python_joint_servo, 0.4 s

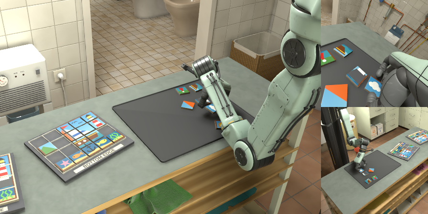R joints 32 10 110 -34 -100 66, 445 -354 33, 12 -3 -99, -30 -95 -1, 30, tips 22 23 128, 22 90 130, 8 53 89, -14 48 80. Torso joints 625. Base. Camera -22 860 891, 41 -71 -57, -85 -52 4
arm.servo_j([0.562, 0.167, 1.917, -0.594, -1.750, 1.147])
arm.gripper.move(0.030)
arm.move_thumb(0.022, 0.023, 0.128)
arm.move_index(0.022, 0.090, 0.130)
arm.move_middle(0.008, 0.053, 0.089)
arm.move_ring(-0.014, 0.048, 0.080)
torso.move(0.625)
base.move(0.000, 0.000, 0.000)

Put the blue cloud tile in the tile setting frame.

arm.servo_j([0.580, 0.158, 1.860, -0.614, -1.718, 1.216])
arm.move_thumb(0.022, 0.022, 0.128)
